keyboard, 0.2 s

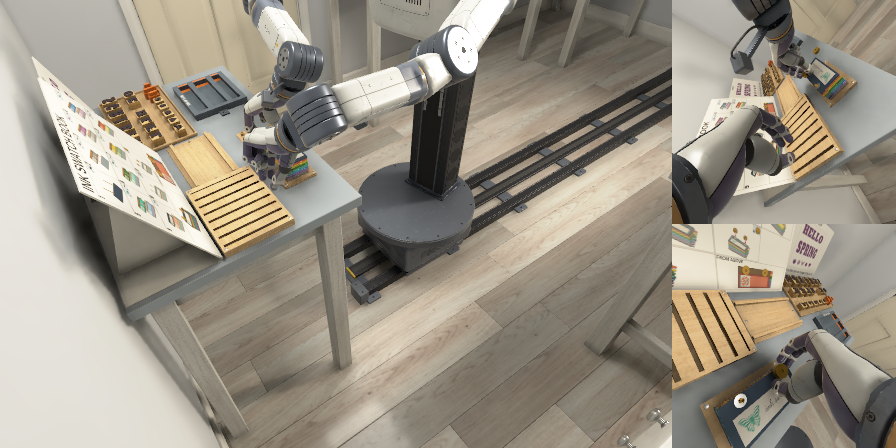R -197 598 849, 0 100 0, -91 0 42, 26, tips 14 27 124, 24 69 125, 6 67 126, -11 43 56, -23 42 52. L -154 529 629, -31 95 -8, 53 11 -84, 13, tips 15 -33 125, 24 -60 125, 7 -61 126, -10 -40 66, -21 -39 60. Base. Camera 1467, -5 72 69, 100 6 0

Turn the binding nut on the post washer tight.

R> q2 z2 thumb 0 -1 0 index 0 1 0 ring 1 -2 3 little 0 -1 1
